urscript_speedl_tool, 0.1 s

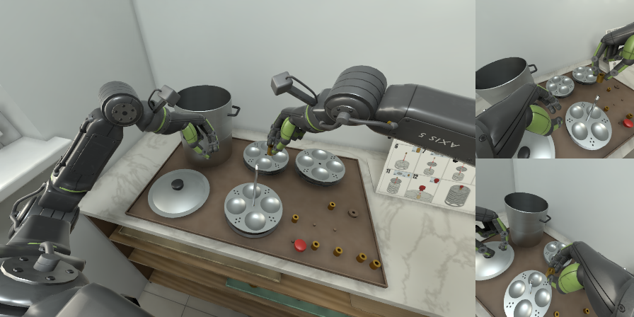R 91 310 375, -34 94 0, 4 1 100, 9, tips 14 35 124, 24 61 125, 7 58 125, -10 42 56, -22 42 51. L -69 339 390, 47 86 -19, -39 1 -92, 12, tips 15 -33 124, 24 -60 125, 6 -60 125, -10 -40 66, -22 -39 59. Base. Camera 1438, 1 68 73, 100 -1 0

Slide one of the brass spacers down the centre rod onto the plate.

speedl(in_tool([-0.042, -0.013, -0.018, -0.01, 0.04, 0.00]), a=5) # right
rq_move(255) # right
set_thumb([0.000, 0.000, 0.000]) # right
set_index([0.000, 0.000, 0.000]) # right
set_middle([0.000, 0.000, 0.000]) # right
set_ring([0.000, 0.000, 0.000]) # right
set_little([0.000, 0.000, 0.000]) # right
speedl(in_tool([0.045, -0.005, 0.015, 0.00, -0.04, 0.00]), a=5) # left
rq_move(222) # left
set_thumb([0.000, 0.000, 0.000]) # left
set_index([0.000, 0.000, 0.000]) # left
set_middle([0.000, 0.000, 0.000]) # left
set_ring([0.000, 0.000, 0.000]) # left
set_little([0.000, 0.000, 0.000]) # left
set_base([0.016, -0.125, 0.00])
